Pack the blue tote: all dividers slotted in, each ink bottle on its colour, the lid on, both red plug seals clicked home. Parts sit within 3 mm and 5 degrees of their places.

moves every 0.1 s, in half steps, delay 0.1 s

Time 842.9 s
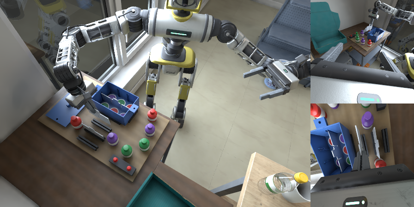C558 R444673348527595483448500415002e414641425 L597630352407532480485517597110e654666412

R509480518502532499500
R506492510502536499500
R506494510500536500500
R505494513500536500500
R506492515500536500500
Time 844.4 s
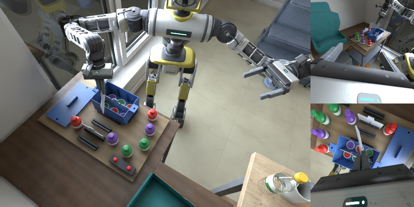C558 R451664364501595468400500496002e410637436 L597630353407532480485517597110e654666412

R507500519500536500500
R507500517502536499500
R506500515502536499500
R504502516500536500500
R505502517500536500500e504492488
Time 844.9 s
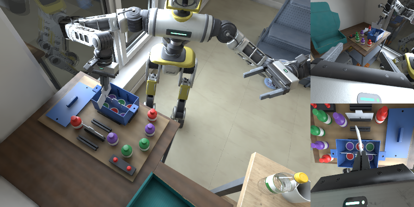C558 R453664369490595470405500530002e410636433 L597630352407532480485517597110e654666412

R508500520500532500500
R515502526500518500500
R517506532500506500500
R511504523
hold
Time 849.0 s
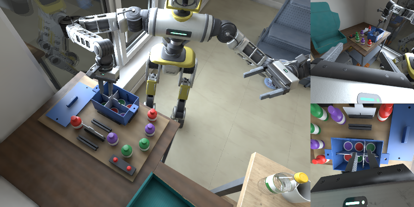C558 R453673368494595469402500521030e409638437 L597630353407532480485517597110e654666412

R483500464500464500500
R483500464499462498500
R483500464497462499500
R483500464498462501500
R483500464498462501500
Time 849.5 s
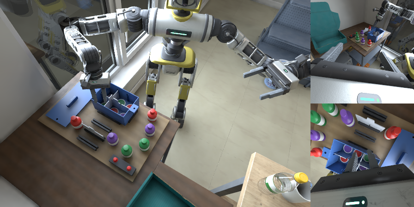C558 R448673357506595469401501485030e410639435 L597630353407532480485517597110e654666412

R484500465500462500500
R484500465500462500500
R482500464498462501500
R482500466498462501500
R484500465500462500500
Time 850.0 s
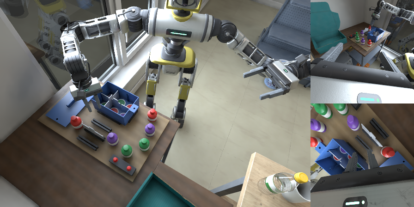C558 R443673348517595472413501451030e412640429 L597630352407532480485517597110e654666412

R484500465500462500500
R483500468498462501500
R484500472498462501500
R485506474500464500500
R487514473500468500500
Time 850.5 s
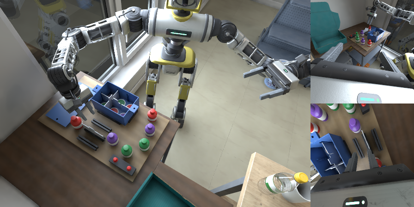C558 R439673339525594479433501426030e416641419 L597630352407532480485517597110e654666412

R489526478498478501500
R492538486
R493534494
R497516497
R500504500
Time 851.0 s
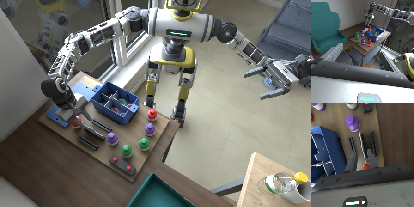C558 R436680334529594484450501414030e420643413 L597630352407532480485517597110e654666412

hold
hold
R500522500
R501542502
R501546502
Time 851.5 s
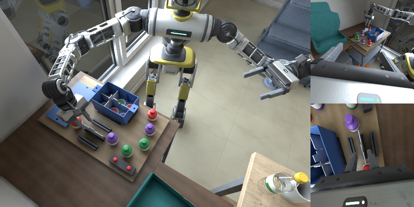C558 R436683334529594484449500414030e420644414 L598630353407532480485517597110e654666412

R500540500
R500530500
R500518500
R500508500
hold
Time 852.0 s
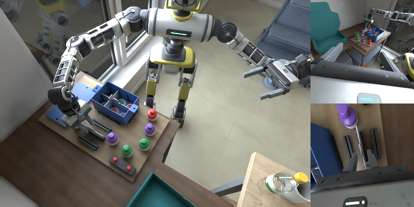C558 R436692334529594484449500414030e420647415 L597630352407532480485517597110e654666412

hold
R500500500500498500470
hold
R500502500500500500500
hold
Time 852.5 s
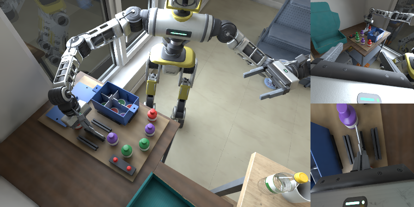C558 R436693334529594484450500413002e420647415 L597630352407532480485517597110e654666412

hold
hold
R500478500
R500450500
R501422502
R503408503
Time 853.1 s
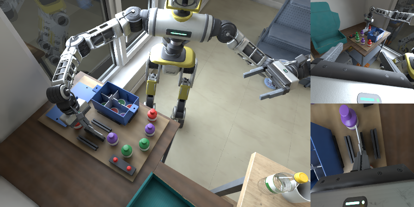C558 R436688334529594484450500414002e420645414 L597630352407532480485517597110e654666412

R516408513500502500500e494460502
R527420526500508500500
R523450525500520500500
R517478515500530500500
R514492514502536499500
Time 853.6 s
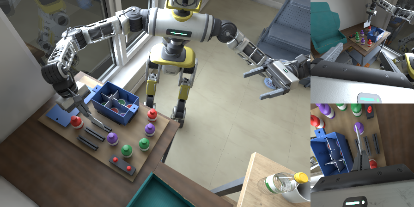C558 R441666338527594481443500418002e418637416 L598630353407532480485517597110e654666412

R517496515502536499500
R521496520500536500500
R522498523500536500500
R526500526499536498500
R526500526499538498500
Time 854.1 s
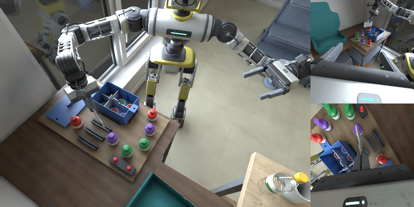C558 R446665343519595474419500442002e414637422 L597630352407532480485517597110e654666412

R526500528500538500500
R528500528500536500500
R528500528502536499500
R526500528502538499500
R526500528500538500500
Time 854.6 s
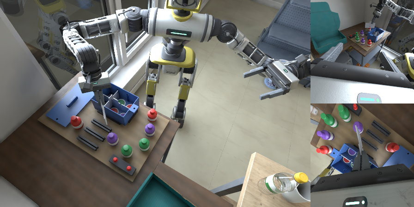C558 R453665351509594468404500473002e413637426 L597630353407532480485517597110e654666412

R526500528500536500500
R527500530500536500500
R527500530500538500500
R526500528502538499500
R524500527502536499500
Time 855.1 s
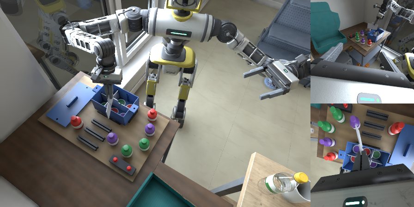C558 R461665359497594467400500509002e413636425 L597630353407532480485517597110e654666412

R520500522500536500500
R516500519500536500500
R512500515500536500500e509488479
R512500515500534500500e508484482
R520502522500522500500e508482488
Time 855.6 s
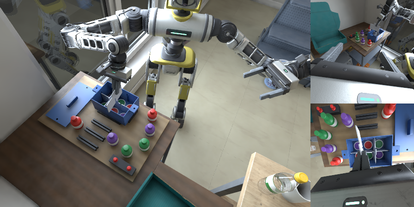C558 R466665365486594470409500542002e416635419 L597630352407532480485517597110e654666412

R526506526e504478494
R517506517
R505502507
hold
R500500500
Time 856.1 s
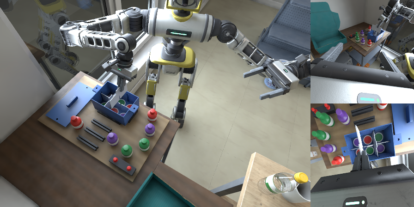C558 R470666369483594471414500551002e417632417 L597630353407532480485517597110e654666412

R502502499
R500510500
R500520500501498497500
R500522500
R500522500500500500500
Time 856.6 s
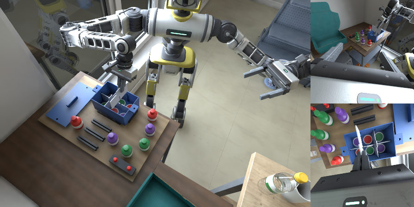C558 R470668369484595472413501550002e417633418 L597630352407532480485517597110e654666412

R500526500
R500530500
R500532500
R500536500
R500544500
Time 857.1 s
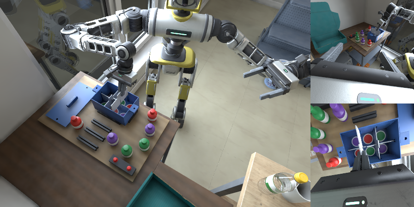C558 R470676369484595472413501550002e416636419 L597630353407532480485517597110e654666412

R500550500
R500550500
R500546500
R500534500
R500520500
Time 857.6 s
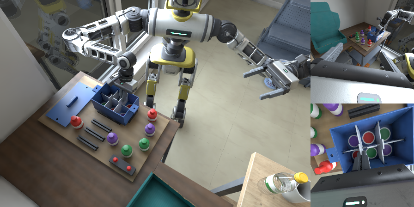C558 R470689369484595472413500550002e416641420 L597630352407532480485517597110e654666412

R500510500
R500506500
hold
hold
R501502502502500499514
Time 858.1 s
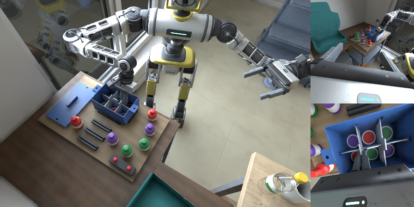C558 R470692369484594471413501550002e416643420 L597630353407532480485517597110e654666412

hold
hold
R500500500500500500500
R500494500
R500472500
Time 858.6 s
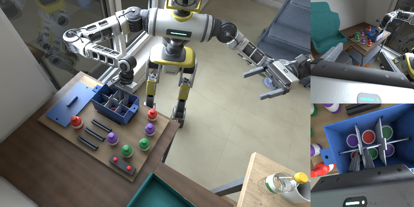C558 R470692370484595472414500550016e416643420 L597630352407532480485517597110e654666412

R499446498e499472496
R498422490
R496416478500498500530
R492442447500492500500
R486476415500486500500
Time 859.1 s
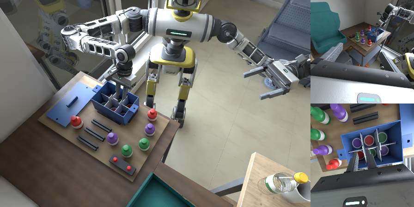C558 R469675366485595471413501549040e416636418 L597630353407532480485517597110e654666412

R482494400500484500500
R482500400500486500500
R484502399500486500500
R484504399500484500500
R483512403501484502500
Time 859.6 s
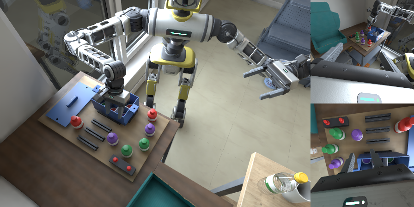C558 R465673339489595471407501536046e423636409 L597630353407532480485517597110e654666412

R485522413498486501500e533502463
R491532444498492501500e519506482
R495536476
R498526494
hold
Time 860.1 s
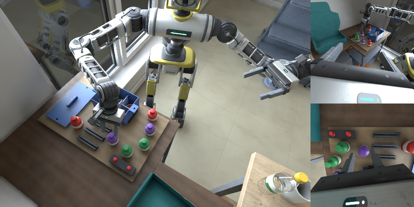C558 R462680323491595470404500528046e430637401 L597630353407532480485517597110e654666412

hold
hold
R502516499498500501500
R502532499
R500538500498500501500
R500534500
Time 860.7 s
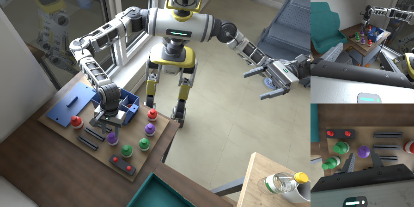C558 R462684323491595469404500529046e429639401 L597630353407532480485517597110e654666412

R500524500
R500514500
hold
hold
R500500500499500498467
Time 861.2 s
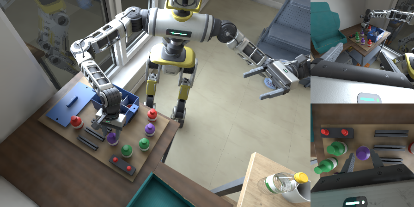C558 R462689323491595469404500528046e429642402 L597630352407532480485517597110e654666412

hold
R500502500500500500500
hold
hold
hold
R500474500
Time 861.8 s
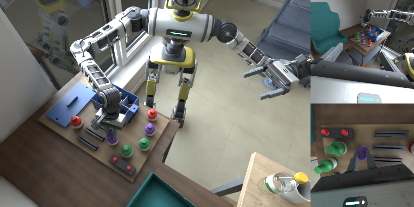C558 R462689323491594468404500529023e429642402 L597630353407532480485517597110e654666412

R500444500
R499416509
R496408523
R492412544500504500500
R488428567500510500500
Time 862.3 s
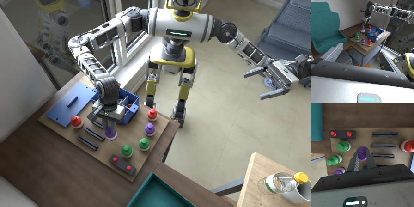C558 R462673326491594468404500528023e428635402 L597630352407532480485517597110e654666412

R484452586500518500500
R483472597502522499500
R482488602502522499500
R483498604503522501500e461494565
R481502604503522501500
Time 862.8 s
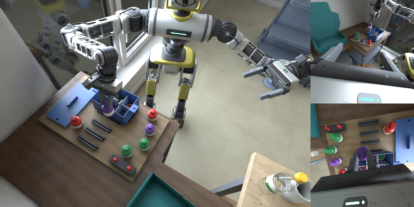C558 R458661349486594470410501543023e418631415 L597630352407532480485517597110e654666412

R481502604502520499500
R483502604502522499500
R484504597502524499500
R488504573
R492506550
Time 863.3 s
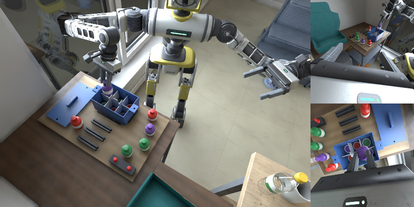C558 R453662377480594474420500561023e410631434 L597630353407532480485517597110e654666412

R497506525500502500500
R499502509
R500500500
hold
hold
hold
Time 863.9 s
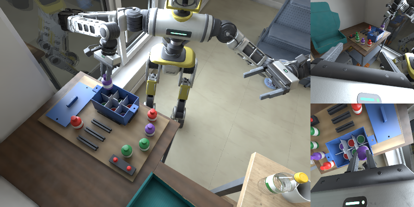C558 R452663383480594474422500562023e409631440 L597630352407532480485517597110e654666412

R501524502
R501550502
R501564502
R500566500
R500564500
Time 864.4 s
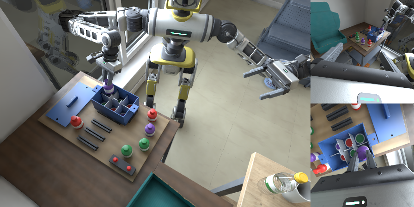C558 R452674384480594474422500562023e408634442 L597630352407532480485517597110e654666412

R500560500
R501550502
R501536502
R500522500
R500514500
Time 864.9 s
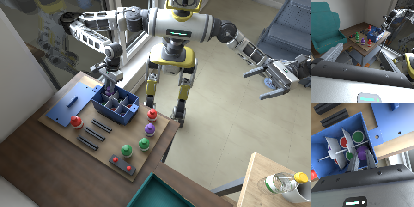C558 R452687384480595474422500562023e408637444 L597630352407532480485517597110e654666412

hold
R500502500
R500502500
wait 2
R500502500502500499510
R500502500502500499509
